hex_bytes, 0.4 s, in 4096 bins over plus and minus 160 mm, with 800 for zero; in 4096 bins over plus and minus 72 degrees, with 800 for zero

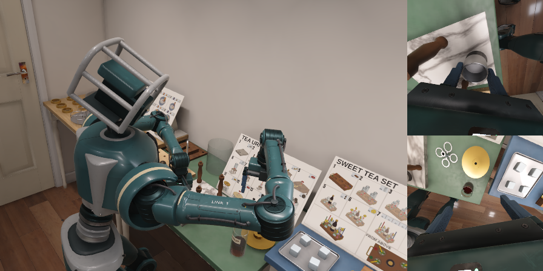R 242 622 819, 0 100 1, 96 0 -29, 110. L -52 832 1029, -3 99 13, -97 0 -23, 55. Base. Camera 907, 3 45 89, 100 -7 0

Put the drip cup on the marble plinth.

8008008008008008000008158148E4800800800968800800800
